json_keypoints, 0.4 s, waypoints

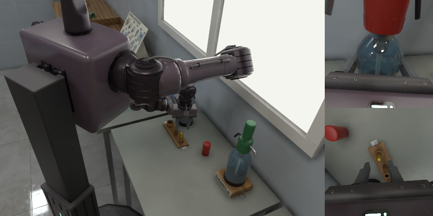R 430 -163 110, -1 0 -100, -63 78 1, 42. L 593 -101 104, 71 -67 -21, -69 -73 0, 87. Base. Camera -394 -595 927, 66 44 -61, 57 -82 2
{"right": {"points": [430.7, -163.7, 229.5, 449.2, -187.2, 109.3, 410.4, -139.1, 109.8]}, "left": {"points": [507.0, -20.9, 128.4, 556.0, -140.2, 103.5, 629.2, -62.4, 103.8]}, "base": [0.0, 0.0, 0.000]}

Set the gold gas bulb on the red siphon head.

{"right": {"points": [428.8, -162.5, 173.0, 448.2, -186.2, 52.9, 409.4, -138.2, 53.1]}, "left": {"points": [506.8, -21.4, 129.2, 560.9, -135.3, 104.4, 624.0, -68.3, 104.8]}, "base": [-0.1, 0.1, 0.000]}
